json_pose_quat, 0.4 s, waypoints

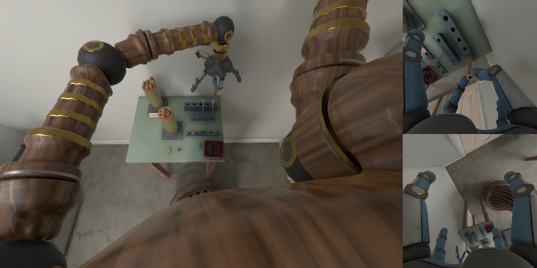R 108 -751 427, 0 0 -100, 0 100 0, 195, tips 0 -110 179, 109 0 179, 0 109 179, -109 0 179. L 598 -315 211, 0 0 -100, 99 -12 0, 10, tips 0 15 178, 128 0 171, 1 -15 178, -128 0 170. Base. Camera 94 -29 829, 39 -16 -91, -37 -93 0
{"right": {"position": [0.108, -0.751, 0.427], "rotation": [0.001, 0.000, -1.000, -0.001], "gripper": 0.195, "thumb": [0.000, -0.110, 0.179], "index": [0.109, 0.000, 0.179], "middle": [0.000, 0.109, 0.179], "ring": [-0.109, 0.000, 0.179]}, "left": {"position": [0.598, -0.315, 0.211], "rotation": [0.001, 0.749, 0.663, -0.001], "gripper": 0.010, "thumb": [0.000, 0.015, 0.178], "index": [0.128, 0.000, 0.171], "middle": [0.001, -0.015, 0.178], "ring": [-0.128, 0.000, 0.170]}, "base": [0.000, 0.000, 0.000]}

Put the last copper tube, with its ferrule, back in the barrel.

{"right": {"rotation": [0.000, 0.000, -1.000, -0.001]}, "left": {"position": [0.596, -0.306, 0.279], "rotation": [0.000, 0.762, 0.648, -0.002], "gripper": 0.000, "thumb": [0.000, -0.001, 0.167], "index": [0.117, 0.000, 0.177], "middle": [0.000, 0.010, 0.162], "ring": [-0.118, 0.000, 0.176]}}
